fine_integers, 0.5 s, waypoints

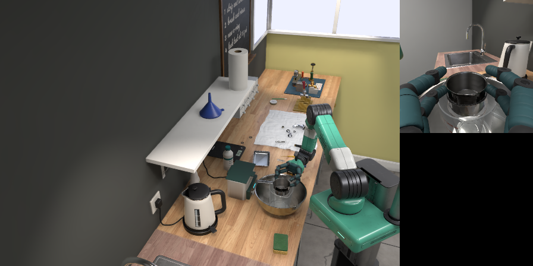R 133 -321 191, 89 45 -4, 45 -89 0, 61, tips 18 -39 146, 18 39 147, -18 40 147, -18 -40 147. Camera 997 781 1390, -30 -78 -55, -91 40 -6
13295,-32069,19097,-20048,-4726,-19278,6122,1847,-3869,14643,1842,3853,14672,-1842,4017,14662,-1842,-4021,14658

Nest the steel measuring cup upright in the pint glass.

13032,-32171,19497,-20078,-4716,-19275,8267,1848,-4827,14656,1842,4874,14688,-1842,1225,14063,-1842,-1231,14059
